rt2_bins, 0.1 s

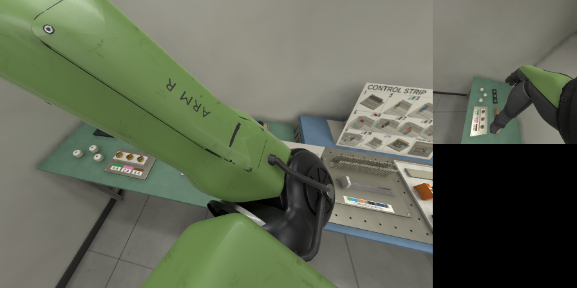R 597 47 721, 0 0 -100, 100 0 0, 96, tips 15 -12 123, 21 106 124, 4 106 125, -13 107 122. Base. Head -52 54. Camera 95 -58 703, 36 -46 -81, -79 -61 0

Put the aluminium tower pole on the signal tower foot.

0 128 128 128 128 128 128 0 128 128 128 128 128 128 128 126 128 128 128 128 128 128 128 128 128
